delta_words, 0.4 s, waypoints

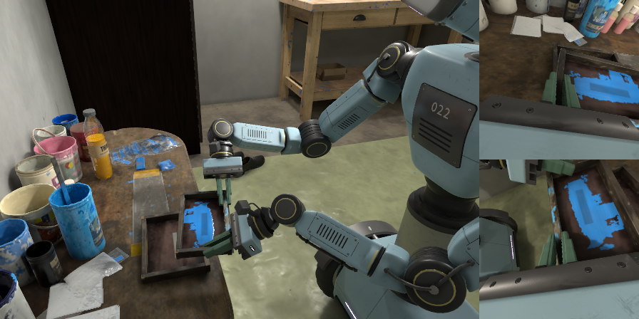R -44 592 752, 8 63 -77, -100 1 -10, 11. L -73 593 570, -87 49 -9, -10 0 100, 11. Camera 1166, 0 52 85, 100 0 0

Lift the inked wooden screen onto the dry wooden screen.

R left 46 down 11 near 26 tipaway 0 close 11 L left 48 down 11 near 22 tipaway 0 close 11
